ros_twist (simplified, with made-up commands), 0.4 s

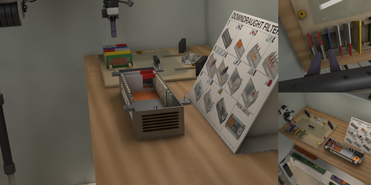R 633 329 915, 1 0 -100, -1 -100 0, 20. Base. Camera 483 -1541 1232, 12 94 -30, 99 -15 -6

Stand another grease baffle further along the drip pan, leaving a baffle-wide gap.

twist: {linear: {x: 0.001, y: 0.017, z: -0.027}, angular: {x: 0.00, y: 0.00, z: 0.00}}
gripper: {position: 0.020}
cmd_vel: {linear: {x: 0.000, y: 0.000}, angular: {z: 0.000}}
